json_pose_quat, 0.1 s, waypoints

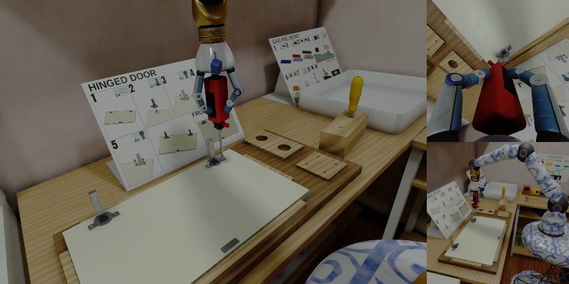R 585 -118 195, 1 -1 -100, 93 37 0, 40, tips 0 -24 145, 21 15 145, -30 19 146. Base. Camera 136 256 416, 69 -54 -48, -65 -76 -9
{"arm": {"position": [0.585, -0.118, 0.195], "rotation": [0.004, 0.560, 0.829, 0.000], "gripper": 0.040, "thumb": [0.000, -0.024, 0.145], "index": [0.021, 0.015, 0.145], "middle": [-0.030, 0.019, 0.146]}, "base": [0.000, 0.000, 0.000]}

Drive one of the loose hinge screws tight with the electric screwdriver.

{"arm": {"position": [0.585, -0.118, 0.190], "rotation": [0.001, 0.560, 0.828, -0.001], "gripper": 0.025, "thumb": [0.000, 0.000, 0.133], "index": [-0.014, -0.001, 0.123], "middle": [0.008, -0.003, 0.123]}}
